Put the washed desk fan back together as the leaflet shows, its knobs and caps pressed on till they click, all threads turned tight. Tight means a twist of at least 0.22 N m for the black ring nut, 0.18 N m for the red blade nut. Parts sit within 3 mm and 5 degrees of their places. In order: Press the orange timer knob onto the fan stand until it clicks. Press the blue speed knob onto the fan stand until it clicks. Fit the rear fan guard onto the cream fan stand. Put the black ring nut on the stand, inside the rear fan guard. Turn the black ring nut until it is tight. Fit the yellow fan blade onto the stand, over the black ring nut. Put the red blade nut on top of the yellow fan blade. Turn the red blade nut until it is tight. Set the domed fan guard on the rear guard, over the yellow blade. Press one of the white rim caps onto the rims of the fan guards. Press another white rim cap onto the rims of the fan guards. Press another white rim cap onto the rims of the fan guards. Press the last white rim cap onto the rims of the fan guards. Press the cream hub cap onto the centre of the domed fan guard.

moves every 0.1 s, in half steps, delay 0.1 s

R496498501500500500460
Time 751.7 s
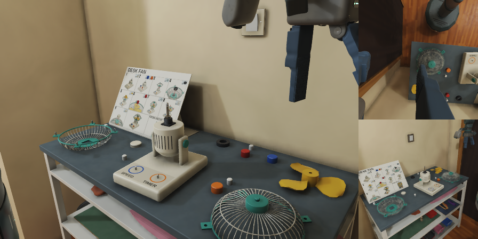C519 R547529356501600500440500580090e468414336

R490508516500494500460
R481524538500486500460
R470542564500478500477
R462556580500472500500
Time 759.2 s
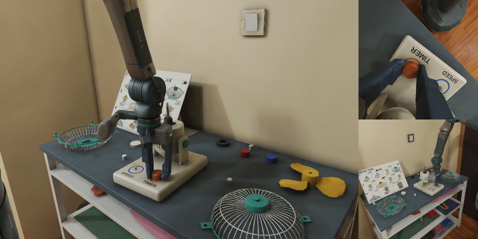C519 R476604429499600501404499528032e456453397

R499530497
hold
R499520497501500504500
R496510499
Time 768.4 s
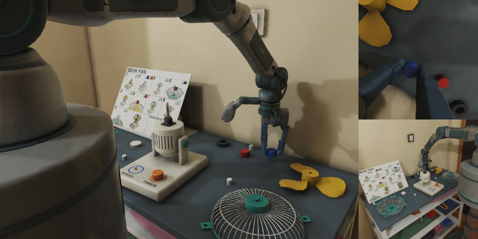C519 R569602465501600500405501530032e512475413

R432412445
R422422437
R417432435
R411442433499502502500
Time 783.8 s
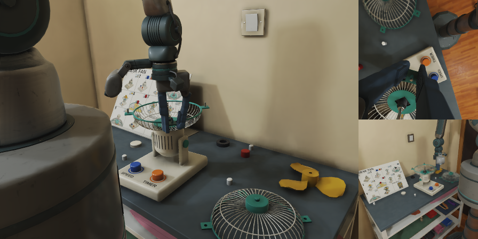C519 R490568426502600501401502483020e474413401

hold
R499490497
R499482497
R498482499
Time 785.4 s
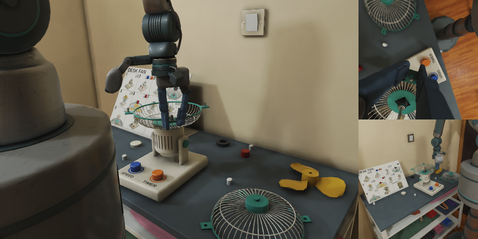C519 R491566426502600495401501483020e472413401

R499512496508500501500
R499508497506500500500
hold
R499498497
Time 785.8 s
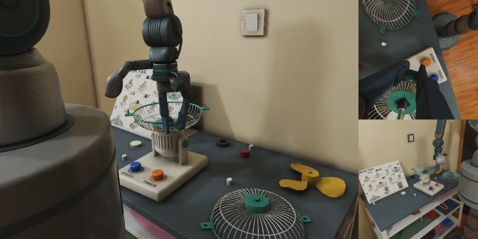C519 R491569426502600500401502483020e474414401

hold
R499500497500500500540
R499500497500500500540
R499498497499500502540
R501498498499500502539
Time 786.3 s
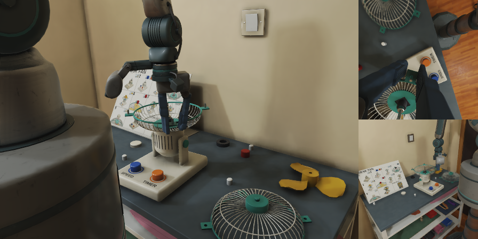C519 R491569425501600500401501483046e474414401

hold
hold
hold
R497494497
R495486496
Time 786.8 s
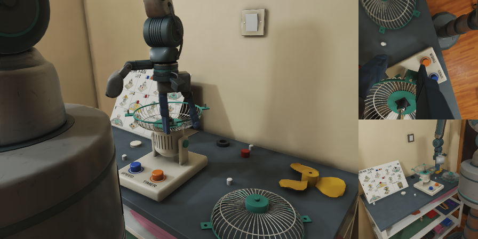C519 R491569426501600499401501483063e474414401

R495464496
R499442497
R508436501498496499500
R525446509496488499500
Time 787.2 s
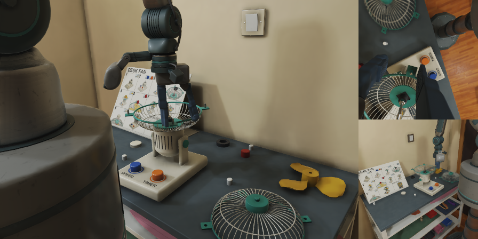C519 R490560426501600500401501483063e469407394

R553464525494470500500
R579480540489454501500
R594498552486440497500
R597514561487432495500
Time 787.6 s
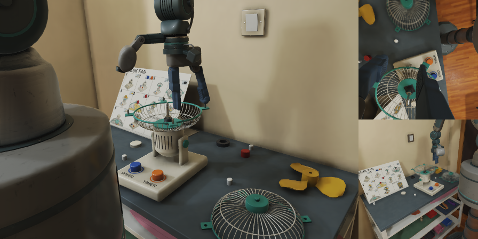C519 R504553432502600494410499457063e474410396

R592528566488428492500
R584536569489424490500
R576544573489422488500
R570552579492424487500
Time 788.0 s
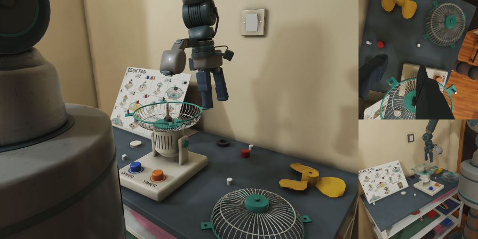C519 R524560447512598488446496416063e482424408

R562560583494424485500
R555564585497424484500
R546566588501426485500
R537570589503428486500
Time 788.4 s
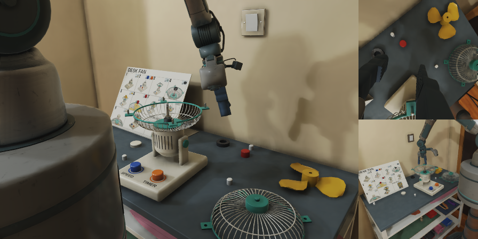C519 R537573466527596494500494400063e486441419

R531574589503430486500
R524576591505432487500
R516578588506436489500
R511578584508442490500
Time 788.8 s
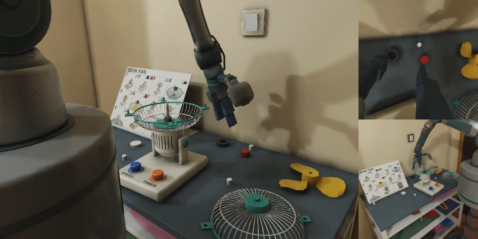C519 R544590486534593510549492413063e489460427

R506570568507456492500
R501558547506470496500
R496532524505484498500
hold
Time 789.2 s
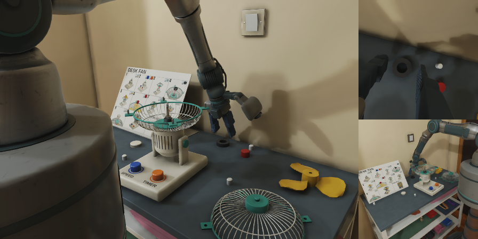C519 R546604499533592522571491431063e491474431

hold
hold
hold
hold
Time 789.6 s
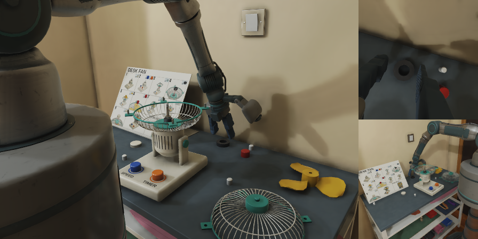C519 R545604499533591524572492431063e490474431

hold
R497498497
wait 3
R501498498
R502500501
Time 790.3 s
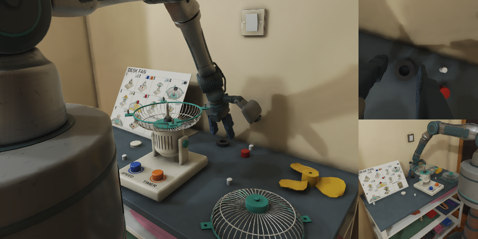C519 R545605500533591524572492431063e490474431

R502512501
R501524498
R499530496
R499526496
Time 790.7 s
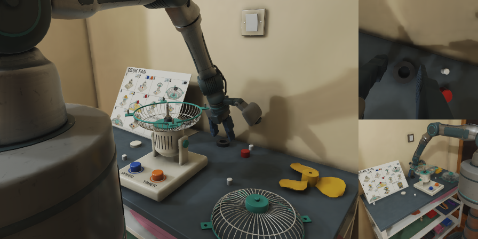C519 R546609500533591524572492431063e491479431

R499512497
hold
hold
hold
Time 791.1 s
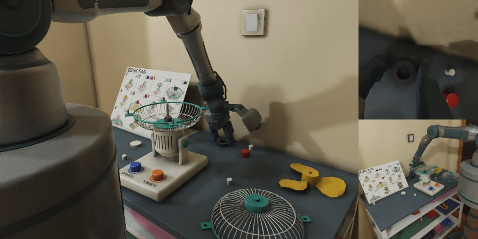C519 R546612500533591524572492431063e491481431

hold
hold
hold
R499496496
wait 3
R499496497500500500460
R499496497500500500460
R498496495500500500460
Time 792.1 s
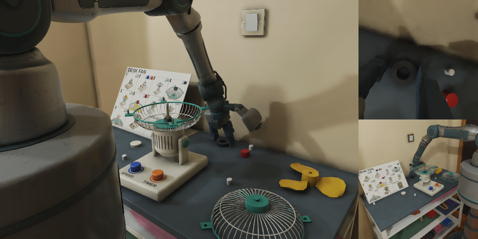C519 R546612500533591524572492431063e491481431

R498496495500500500460
R499496497500500500490
R499496497500500500490
R499480497500500500490
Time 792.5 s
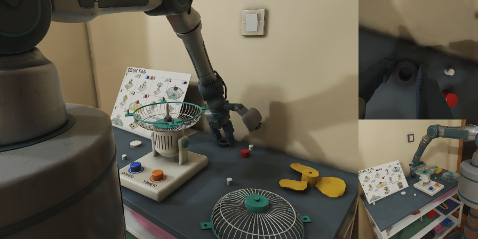C519 R546612500533591524572492431049e491481431

R498448495
R489416490500498500500
R477394481500496500500
R466386471500496500500
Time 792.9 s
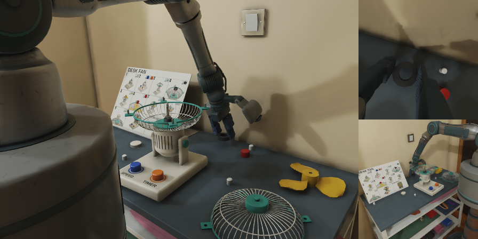C519 R545599499533591524573492432049e489465429

R456386462500494500500
R450390455499492502500
R445392451497492501500
R441398446497492501500
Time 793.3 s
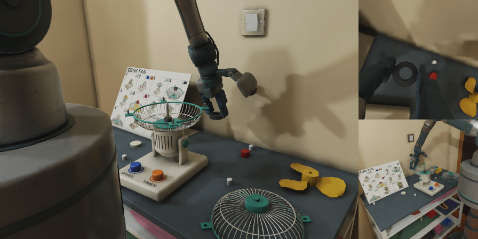C519 R535575492532591527576492436049e482440421

R436404440498492499500
R432414434500492500500
R426424428499492502500
R419440421497494501500
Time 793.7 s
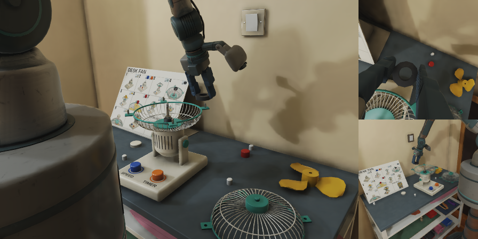C519 R521555479531591529580492441049e472418408

R412460417497494501500
R415482422
R429502435499498502500
R442516446499498502500
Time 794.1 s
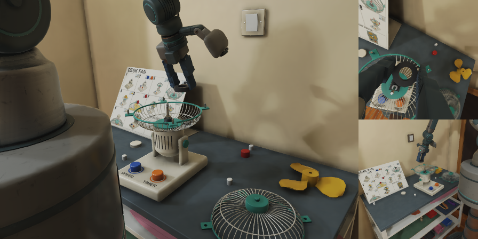C519 R504547463529591529582492444049e462408399

R458530458
R475542474500500500500
R488554487
R496558494
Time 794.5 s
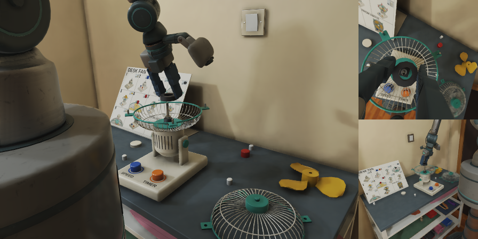C519 R496555457529591529583492444049e462411403

R499544497
R499522496
R499506496
R499500496
